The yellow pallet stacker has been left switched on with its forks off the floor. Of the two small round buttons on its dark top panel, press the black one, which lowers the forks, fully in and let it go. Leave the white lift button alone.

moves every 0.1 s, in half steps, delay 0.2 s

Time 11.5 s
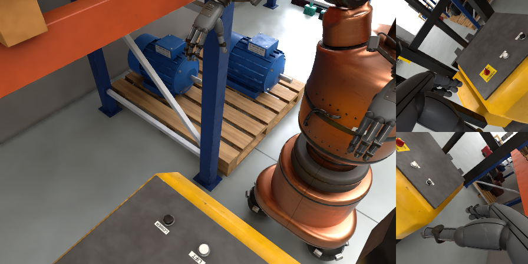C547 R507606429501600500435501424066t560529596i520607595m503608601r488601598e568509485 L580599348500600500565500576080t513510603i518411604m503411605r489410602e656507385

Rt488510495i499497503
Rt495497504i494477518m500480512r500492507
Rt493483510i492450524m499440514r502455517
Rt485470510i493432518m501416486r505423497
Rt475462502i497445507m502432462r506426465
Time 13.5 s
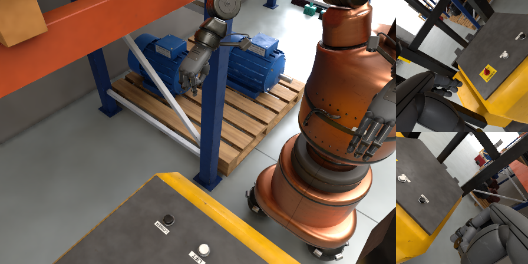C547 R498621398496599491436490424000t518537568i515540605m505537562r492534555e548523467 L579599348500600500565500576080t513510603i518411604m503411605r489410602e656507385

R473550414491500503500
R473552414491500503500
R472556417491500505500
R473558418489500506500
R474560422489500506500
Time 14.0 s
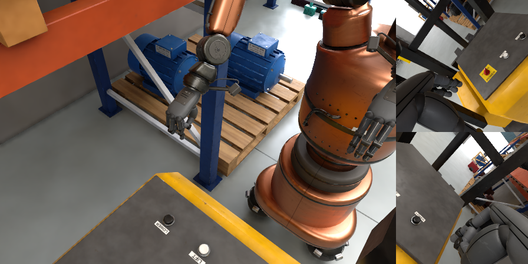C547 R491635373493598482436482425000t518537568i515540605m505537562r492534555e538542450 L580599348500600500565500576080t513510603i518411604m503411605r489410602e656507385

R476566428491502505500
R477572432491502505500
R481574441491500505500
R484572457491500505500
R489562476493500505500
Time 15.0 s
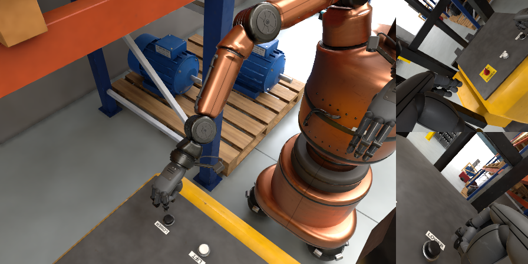C547 R483667344486594469438467429000t518537568i515540605m505537562r492534555e537589432 L579599348500600500565500576080t513510603i518411604m503411605r489410602e656507385

hold
hold
R500498500
R500496500
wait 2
R502500499
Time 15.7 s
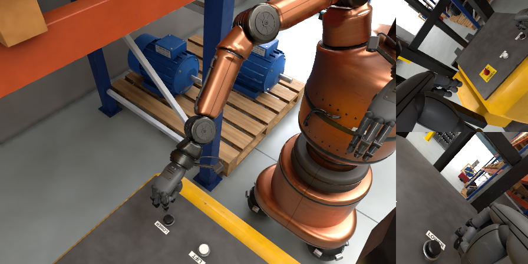C547 R482667344486594469438467429000t518537568i515540605m505537562r492534555e537590432 L579599348500600500565500576080t513510603i518411604m503411605r489410602e656507385

R502502499
R501506497
R501510497
R501512497
R502512499
R502510499
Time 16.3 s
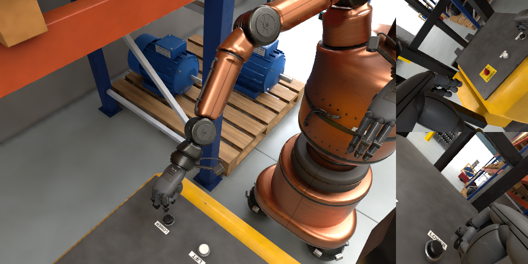C547 R483669344486594469438467429000t518537568i515540605m505537562r492534555e538591431 L579599348500600500565500576080t513510603i518411604m503411605r489410602e656507385

R502508499
R501510497
R501510497
R502510499
R502510499
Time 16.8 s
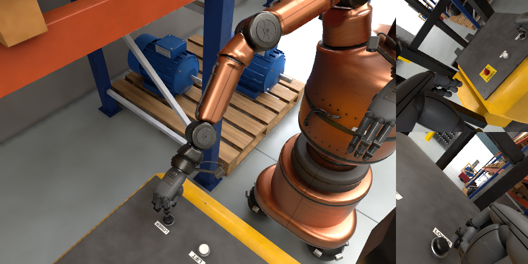C547 R483672343486594469438467429000t518537568i515540605m505537562r492534555e539595430 L580599348500600500565500576080t513510603i518411604m503411605r489410602e656507385

R500512500
R500510500
R500510500
R502510499
R501512502
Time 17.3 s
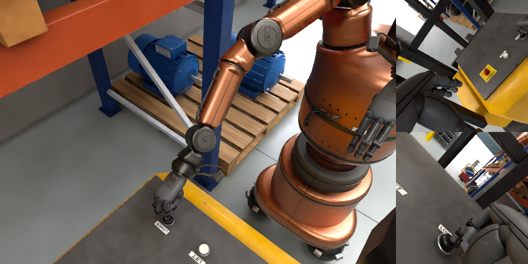C547 R483675343486594469438467429000t518537568i515540605m505537562r492534555e540598430 L579599348500600500565500576080t513510603i518411604m503411605r489410602e656507385

R501514502
R503518501i499501500
R500500500500500500500
R500500500502500499500
hold
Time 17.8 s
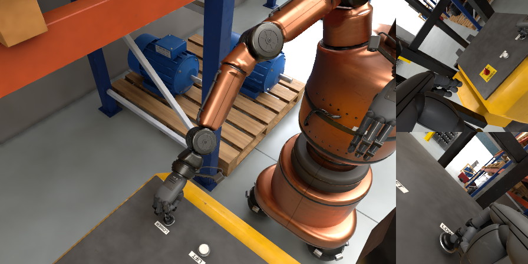C547 R483676343485594468438466429000t518537567i515539604m505537562r492534555e541601429 L580599349500600500565500576080t513510603i518411604m503411605r489410602e656507385

R503502501
hold
Ri499503501
hold
hold
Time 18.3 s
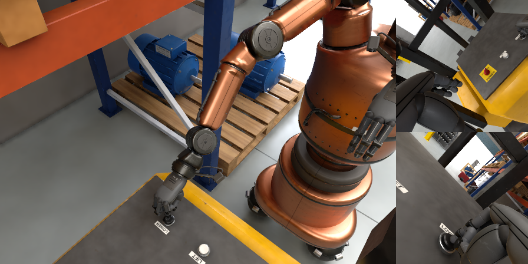C547 R483676343485594469438466429000t518537567i515539604m505537562r492534555e541600429 L580599349500600500565500576080t513510603i518411604m503411605r489410602e656507385

R503480501
R502456499
R504430501
R508412505i500499500
R517402517
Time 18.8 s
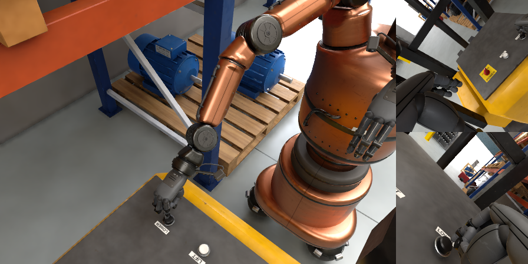C547 R483672343485594469438467429000t518537567i514541605m505537562r492534555e539594430 L579599348500600500565500576080t513510603i518411604m503411605r489410602e656507385

R527404527
R531420532
R530438530
R525458523
R516474515
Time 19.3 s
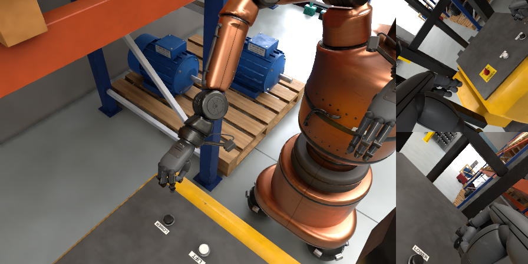C547 R488647348485594469438466429000t518537567i514540605m505537562r492534555e535565436 L580599348500600500565500576080t513510603i518411604m503411605r489410602e656507385

R509490507
R503496501
hold
hold
R500500500
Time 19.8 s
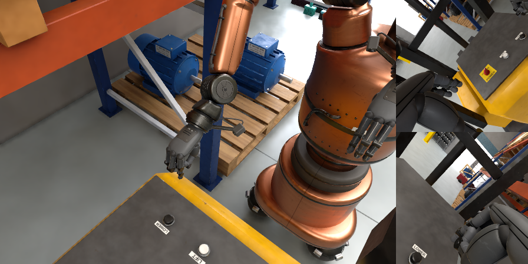C547 R492641352485594469438467429000t518537567i514540605m505537562r492534555e536557440 L579599348500600500565500576080t513510603i518411604m503411605r489410602e656507385

hold
hold
hold
hold
hold
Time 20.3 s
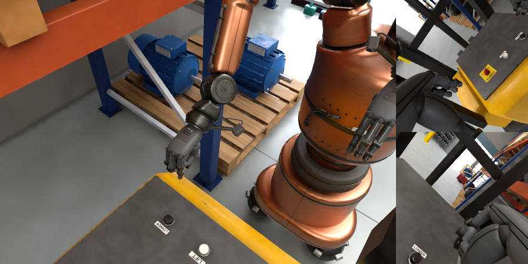C547 R492641352485594469438467429000t518537567i514540605m505537562r492534555e536557440 L579599348500600500565500576080t513510603i518411604m503411605r489410602e656507385

hold
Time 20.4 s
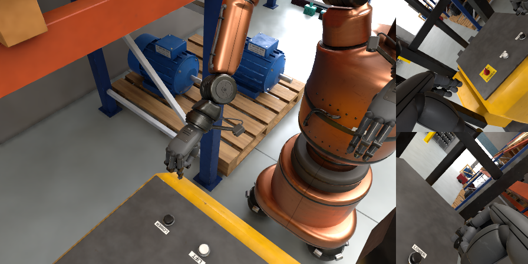C547 R492641352485594469438467429000t518537567i514540605m505537562r492534555e536557440 L579599348500600500565500576080t513510603i518411604m503411605r489410602e656507385

hold
hold
hold
hold
hold
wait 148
done
